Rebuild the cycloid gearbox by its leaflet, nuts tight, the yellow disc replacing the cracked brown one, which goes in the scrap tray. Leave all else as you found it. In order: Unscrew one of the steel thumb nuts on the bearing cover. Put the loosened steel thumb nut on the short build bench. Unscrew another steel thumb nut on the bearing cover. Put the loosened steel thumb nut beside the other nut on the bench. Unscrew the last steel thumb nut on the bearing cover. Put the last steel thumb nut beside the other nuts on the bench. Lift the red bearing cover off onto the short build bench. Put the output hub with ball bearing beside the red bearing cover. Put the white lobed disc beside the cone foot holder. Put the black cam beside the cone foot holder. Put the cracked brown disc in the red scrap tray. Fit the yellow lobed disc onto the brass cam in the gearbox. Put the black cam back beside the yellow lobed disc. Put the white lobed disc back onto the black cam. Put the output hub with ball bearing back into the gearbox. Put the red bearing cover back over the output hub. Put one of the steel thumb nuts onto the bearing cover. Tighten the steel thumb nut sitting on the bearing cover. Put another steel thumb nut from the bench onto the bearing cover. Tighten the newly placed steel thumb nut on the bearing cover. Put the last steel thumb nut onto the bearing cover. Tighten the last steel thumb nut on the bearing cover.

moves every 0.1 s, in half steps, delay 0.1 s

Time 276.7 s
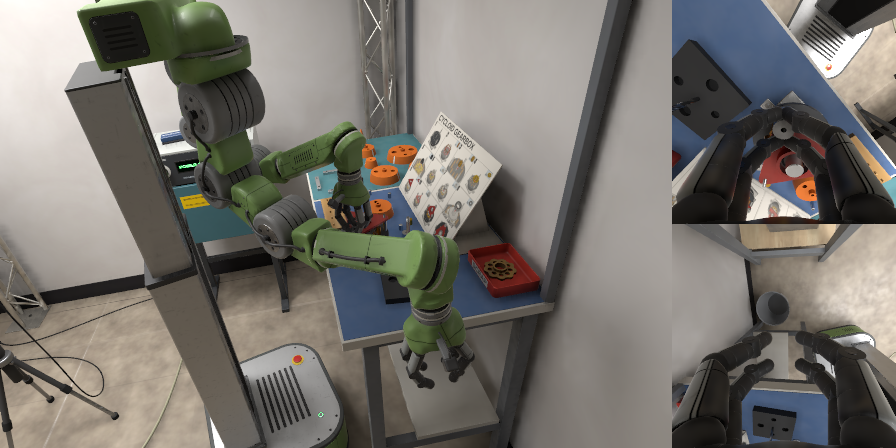C534 R529658362510599503402510483025t518480646i518521647m482521647r482480647e465608409 L495661478500600500432500573000t519503646i518492647m482495647r482506647e427621507

L497500500500614500500
L497498500500614500500
L497498500500614500500
L497500500500614500500
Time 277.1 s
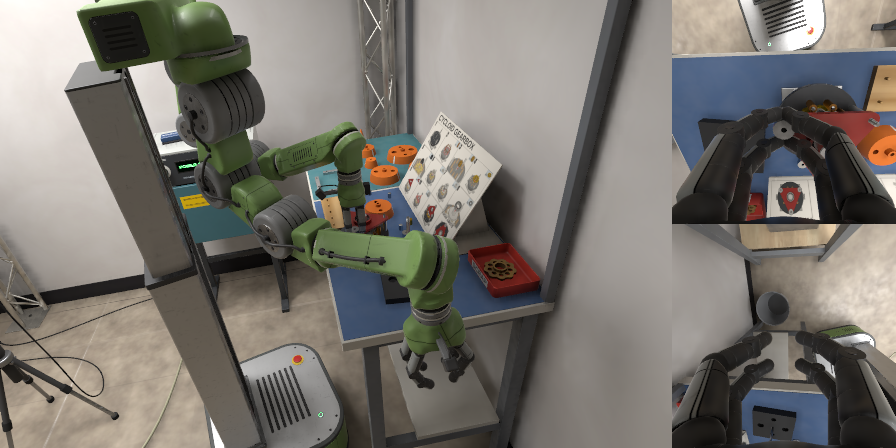C534 R529658362510599503402510483025t518480646i518521647m482521647r482480647e465608409 L495661478500600500510500600000t519503646i518492647m482495647r482506647e426618508

L497498500500614500500
L496498502500614500500
L496500502500614500500
L497500500500612500500
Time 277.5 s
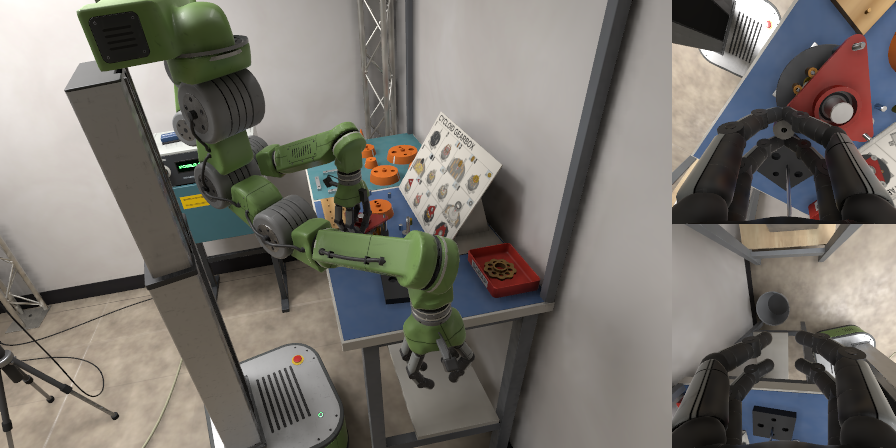C534 R529658362510599503402510483025t518480646i518521647m482521647r482480647e465608409 L495661478500600500574500567000t519503646i518492647m482495647r482506647e426615508

L497498500500612500500
L496498502498614499500
L497500500498614499500
L497500500500614500500
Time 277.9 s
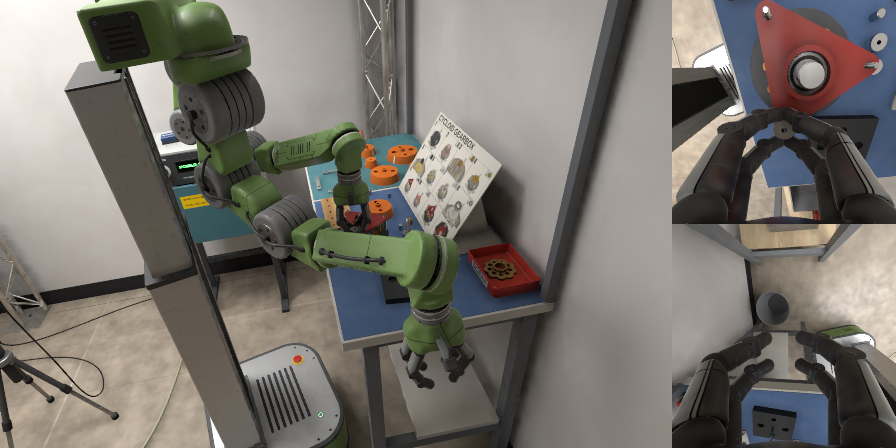C534 R529658362510599503402510483025t518480646i518521647m482521647r482480647e465608409 L495661478500600500598500480000t519503646i518492647m482495647r482506647e425611508

L497498500500614500500
L497498500500614500500
L497500500500614500500
Re500502500 L497500500500614500500e497476500
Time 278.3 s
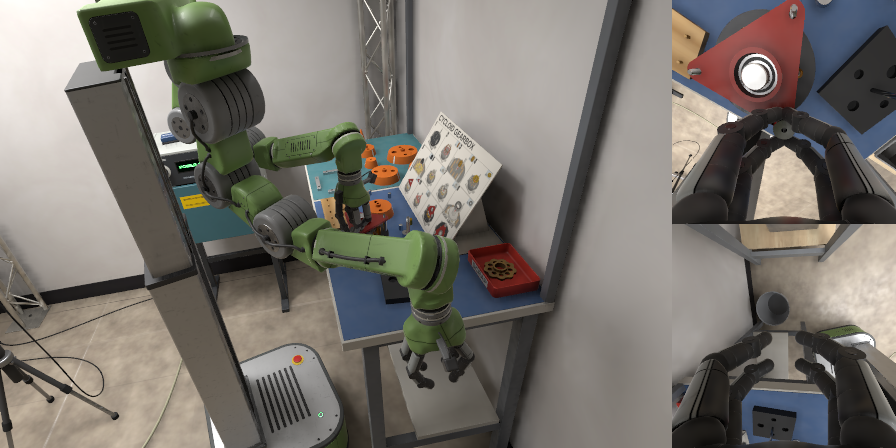C534 R529658362510599503402510483025t518480646i518521647m482521647r482480647e465608409 L495661478499600500551501414000t519503646i518492647m482495647r482506647e425607508

L496498502498616499500i500513494e497488500
L496498502498616499500
L496500502500614500500e500502500
L497498500500614500500
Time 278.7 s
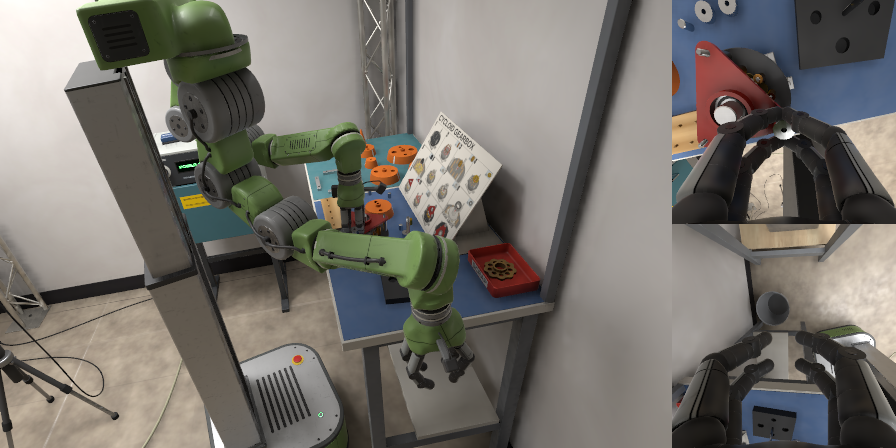C534 R529658362510599503402510483025t518480646i518521647m482521647r482480647e465609409 L495661478500600500479500402000t519503646i518492647m482495647r482506647e424605509

L497498500500606500500
Re501498498 L497498500500566500500e500500500
L497500500500526500500m500512494
Lt500493497i500511495m500510495r500487494
